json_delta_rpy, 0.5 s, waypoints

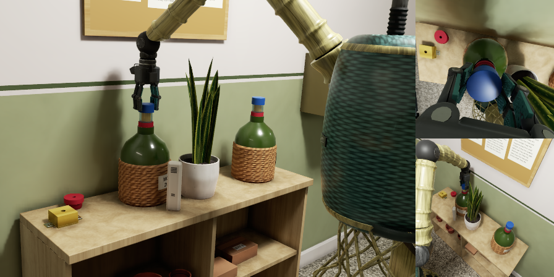R 764 -473 371, 1 0 -100, -79 -61 -1, 57. Camera 489 1202 667, 2 -97 -24, -100 -3 5

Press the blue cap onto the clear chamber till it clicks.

{"arm": {"position": {"x": 1.5, "y": -0.6, "z": -22.8}, "grip": 0.43}}
